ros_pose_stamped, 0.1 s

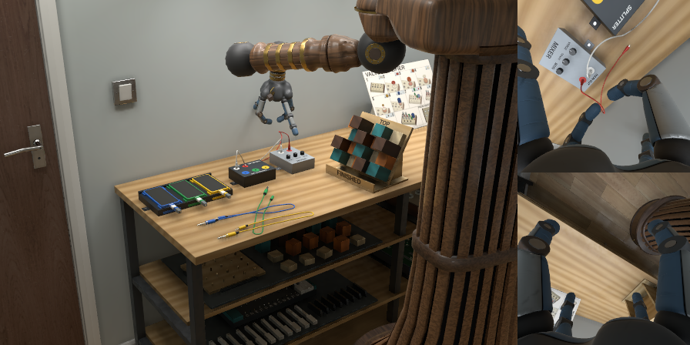R 411 -497 283, 0 0 -100, 0 100 0, 195, tips 0 -110 179, 109 0 179, 0 109 179, -109 0 179. L 785 248 162, 10 2 -100, -15 99 1, 24, tips 0 22 163, 146 0 157, 0 -22 163, -142 1 161. Base. Camera -1331 1165 938, 85 -34 -39, -38 -93 -1
right_pose: {position: {x: 0.4111, y: -0.4967, z: 0.2832}, orientation: {x: 0.000, y: -1.000, z: 0.000, w: 0.001}}
right_gripper: {position: 0.1954}
right_thumb: {thumb_x: 0.0000, thumb_y: -0.1096, thumb_z: 0.1789}
right_index: {index_x: 0.1095, index_y: 0.0000, index_z: 0.1790}
right_middle: {middle_x: 0.0000, middle_y: 0.1094, middle_z: 0.1790}
right_ring: {ring_x: -0.1094, ring_y: 0.0000, ring_z: 0.1790}
left_pose: {position: {x: 0.7850, y: 0.2477, z: 0.1625}, orientation: {x: -0.077, y: 0.996, z: 0.007, w: 0.049}}
left_gripper: {position: 0.0242}
left_thumb: {thumb_x: 0.0000, thumb_y: 0.0220, thumb_z: 0.1629}
left_index: {index_x: 0.1462, index_y: 0.0001, index_z: 0.1574}
left_middle: {middle_x: -0.0003, middle_y: -0.0218, middle_z: 0.1626}
left_ring: {ring_x: -0.1422, ring_y: 0.0006, ring_z: 0.1608}
base: {forward: 0.0000, left: 0.0000, turn_left: 0.000}

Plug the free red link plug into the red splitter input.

right_pose: {position: {x: 0.4110, y: -0.4969, z: 0.2829}, orientation: {x: 0.000, y: -1.000, z: 0.000, w: 0.001}}
right_index: {index_x: 0.1094, index_y: 0.0000, index_z: 0.1790}
left_pose: {position: {x: 0.7889, y: 0.2656, z: 0.1639}, orientation: {x: 0.063, y: 0.997, z: 0.002, w: 0.036}}
left_gripper: {position: 0.0244}
left_thumb: {thumb_x: 0.0000, thumb_y: 0.0220, thumb_z: 0.1630}
left_index: {index_x: 0.1461, index_y: 0.0000, index_z: 0.1575}
left_middle: {middle_x: -0.0002, middle_y: -0.0218, middle_z: 0.1626}
left_ring: {ring_x: -0.1462, ring_y: -0.0004, ring_z: 0.1568}
